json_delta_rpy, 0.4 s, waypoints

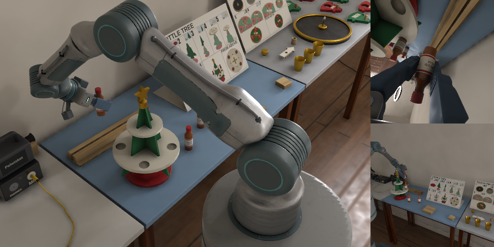R 679 -125 222, -4 -71 -70, 100 -6 1, 28. Base. Camera -177 644 1074, 43 -63 -65, -83 -56 0

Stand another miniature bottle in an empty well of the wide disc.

{"arm": {"position": {"x": -86.0, "y": 29.1, "z": -46.8}, "rotation": {"roll": -0.1, "pitch": 0.8, "yaw": -21.2}, "grip": 0.26}, "base": {"forward": 0.0, "left": 0.1, "turn_left": 0.0}}
